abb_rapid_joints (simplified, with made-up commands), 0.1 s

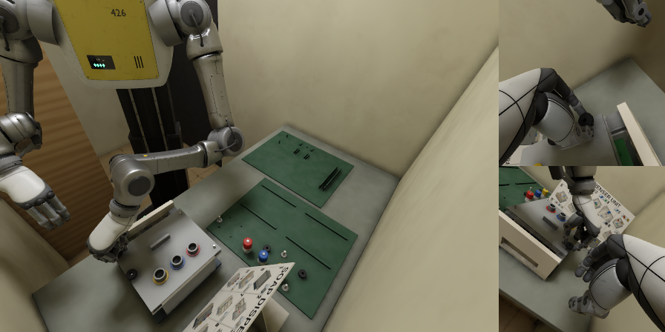R joints 2 24 -21 136 31 -83 -2, 466 -164 213, 6 6 -100, 73 68 9, 33, tips 15 26 135, 25 75 135, 6 76 135, -11 76 131. L joints 27 16 -49 104 22 -71 17, 560 -23 142, -1 1 -100, -71 71 1, 9, tips 16 -33 134, 16 -69 136, 7 -49 68, -11 -46 60. Torso joints 927. Base. Camera 916 234 752, -72 18 -67, 19 98 6
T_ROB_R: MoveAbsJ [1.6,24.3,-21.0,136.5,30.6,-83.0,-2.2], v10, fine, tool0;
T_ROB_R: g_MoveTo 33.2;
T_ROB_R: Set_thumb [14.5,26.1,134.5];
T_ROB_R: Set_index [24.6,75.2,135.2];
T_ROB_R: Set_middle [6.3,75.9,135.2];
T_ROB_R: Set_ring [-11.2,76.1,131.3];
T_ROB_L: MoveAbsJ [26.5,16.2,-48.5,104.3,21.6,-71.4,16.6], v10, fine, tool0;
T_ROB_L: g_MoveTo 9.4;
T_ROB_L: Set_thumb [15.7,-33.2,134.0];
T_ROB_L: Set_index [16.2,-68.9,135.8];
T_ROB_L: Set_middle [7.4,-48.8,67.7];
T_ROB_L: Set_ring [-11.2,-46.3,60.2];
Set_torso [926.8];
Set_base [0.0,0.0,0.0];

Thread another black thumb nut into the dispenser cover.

T_ROB_R: g_MoveTo 33.3;
T_ROB_R: Set_thumb [14.6,26.1,134.6];
T_ROB_R: Set_index [24.6,75.3,135.3];
T_ROB_R: Set_middle [6.3,75.4,135.3];
T_ROB_L: MoveAbsJ [26.3,16.0,-49.0,103.4,20.8,-70.6,16.3], v50, fine, tool0;
T_ROB_L: g_MoveTo 0.0;
T_ROB_L: Set_thumb [17.7,-50.8,128.2];
T_ROB_L: Set_index [18.8,-51.2,129.9];
T_ROB_L: Set_middle [7.4,-48.3,68.1];
T_ROB_L: Set_ring [-11.2,-45.8,60.4];
Set_base [0.1,0.1,0.0];
